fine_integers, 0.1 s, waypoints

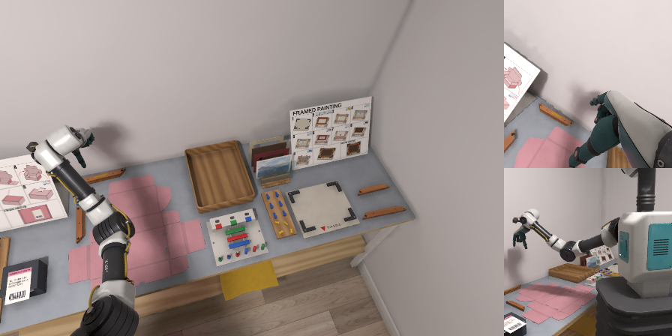R 546 -570 333, 3 -2 -100, 72 -69 3, 72, tips 15 -12 123, 15 105 124, 6 44 75, -10 40 66, -21 39 60. Base. Camera -286 -202 1292, 23 -53 -82, -88 -47 6
54585,-57024,33275,28603,12272,251,7183,1509,-1228,12299,1540,10537,12378,640,4373,7451,-1014,3995,6643,-2118,3933,5962,0,0,0

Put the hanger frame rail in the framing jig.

54580,-57006,31745,28478,12365,291,7157,1492,-1200,12307,1644,10563,12424,604,4363,7472,-1044,4011,6691,-2085,3942,5955,38,52,4
